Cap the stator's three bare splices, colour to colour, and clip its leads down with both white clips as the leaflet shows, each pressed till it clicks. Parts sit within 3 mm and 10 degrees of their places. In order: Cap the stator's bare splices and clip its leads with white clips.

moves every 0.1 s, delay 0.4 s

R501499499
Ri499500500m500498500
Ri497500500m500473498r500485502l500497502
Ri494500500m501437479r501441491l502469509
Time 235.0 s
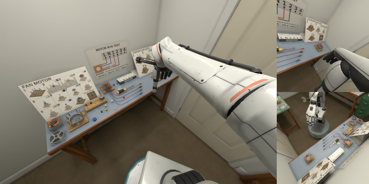C545 R532599372501600501536499593136t521485675i530648677m506649678r482650673l460647646e549532237 E521545

Ri493500499m502423446r502416458l509424494
Rm503445439r503429424l510414454
Rm502477457r501468434l507445436
Rr501494465l501486451
Rm500498491l501501482
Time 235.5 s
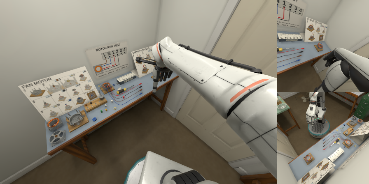C545 R532599372501600501536499593110t521484675i524647677m507585654r483589661l464609655e549532237 E521545

Rm500500493r501500497l501500496
Rl501500497 B502500504
Rl501500497 B507501515
Rl501500497 B515502529
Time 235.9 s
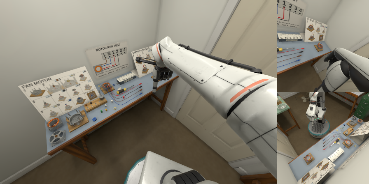C545 R532599372501600501536499593097t521484675i522643678m509562610r485556595l469555590e549532237 E521545

Rl501500497 B522503542
B528505554
Rl500501499 B531506562
Rl500501499 B534506569
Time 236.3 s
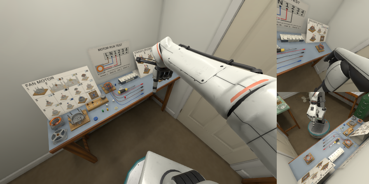C545 R532599372500600501536499593097t521484675i522643678m509562605r486557593l470555587e549532236 E521545

B535506571
B535506571
B533506567
B531506561
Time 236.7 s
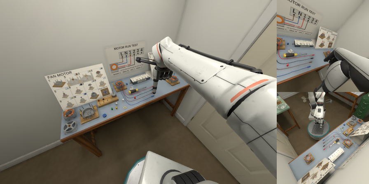C545 R532599372501600501536499593097t521484675i522643678m509562605r486557593l470555585e549532237 E521545

B526505551
B519503539
B511501524
B505500511
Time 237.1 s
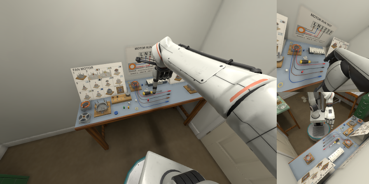C545 R532599372501600501536499593097t521484675i522643678m509562605r486557593l470556585e549532237 E521545

hold
hold
hold
hold
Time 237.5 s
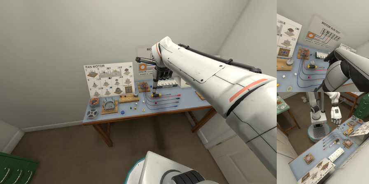C545 R532599372501600500536499593097t521484675i522643678m509562605r486557593l470556585e549532237 E521545

E492499
E469497
E440493
E422491
E423491
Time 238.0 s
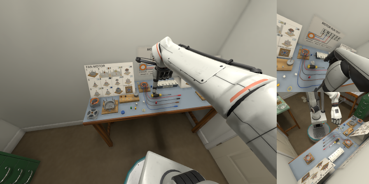C545 R532599372501600501536499593097t521484675i522643678m509562605r486557593l470556585e549532237 E521545

E446494
hold
hold
hold
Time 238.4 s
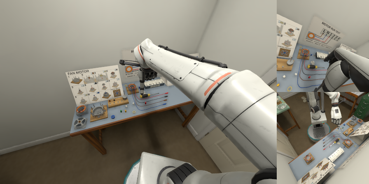C543 R497599375500600501512499599097t521484675i522643678m509562605r486557593l470556585e546533248 E507543

hold
hold
hold
R500499498500497500500t500502501i499500500
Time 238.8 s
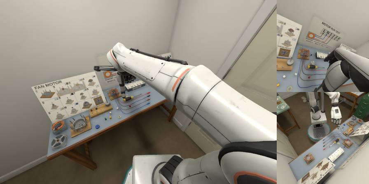C542 R476600373500600501498499600097t521484675i522643678m509562605r486557593l470556585e543533254 E499542

R498499496500494500500t500507501i500494500
R497502493500492500500t500511501i500490500
R496505491501489500500t500514501i500489500
R494509490501487501500i500490500
R492511490500486501500i500489500
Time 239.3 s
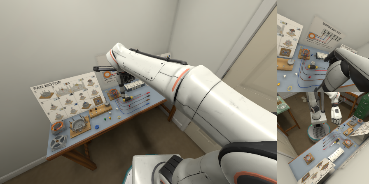C542 R476600372501600501493499600094t521486676i521641678m509562605r486557593l470556585e543533254 E499542

R491513490500486501500t500503498i500490500
R490514490500486501500t500508500i500490500
R489516490500486501500t500511500i500489500
R489518491500486502500t500511500i500489500
